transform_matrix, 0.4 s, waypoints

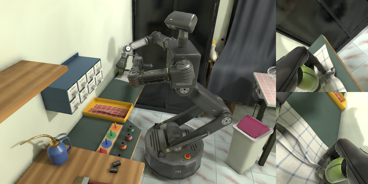R 439 -330 734, 13 -5 -99, 36 93 0, 0, tips 15 36 124, 17 51 123, 7 45 63, -11 43 56, -22 42 51. L 276 -269 734, 14 -4 -99, 36 93 1, 0, tips 14 -35 123, 17 -49 122, 7 -45 63, -10 -43 56, -22 -42 51. Base. Camera 352 1298 1574, -3 -85 -53, -100 3 0
right matrix: -0.923 0.361 0.130 0.439 0.357 0.933 -0.054 -0.330 -0.141 -0.003 -0.990 0.734; gripper: 0.000; thumb: 0.015 0.036 0.124; index: 0.017 0.051 0.123; middle: 0.007 0.045 0.063; ring: -0.011 0.043 0.056; little: -0.022 0.042 0.051
left matrix: -0.922 0.362 0.136 0.276 0.360 0.932 -0.039 -0.269 -0.141 0.013 -0.990 0.734; gripper: 0.000; thumb: 0.014 -0.035 0.123; index: 0.017 -0.049 0.122; middle: 0.007 -0.045 0.063; ring: -0.010 -0.043 0.056; little: -0.022 -0.042 0.051
base: 0.000 0.000 0.000

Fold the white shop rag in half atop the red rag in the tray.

right matrix: -0.924 0.359 0.131 0.441 0.356 0.933 -0.048 -0.329 -0.140 0.002 -0.990 0.735; thumb: 0.016 0.050 0.119; index: 0.018 0.044 0.120; little: -0.021 0.041 0.051
left matrix: -0.923 0.362 0.134 0.277 0.359 0.932 -0.043 -0.269 -0.141 0.009 -0.990 0.735; thumb: 0.016 -0.047 0.119; index: 0.018 -0.043 0.120; ring: -0.010 -0.044 0.055; little: -0.021 -0.042 0.051
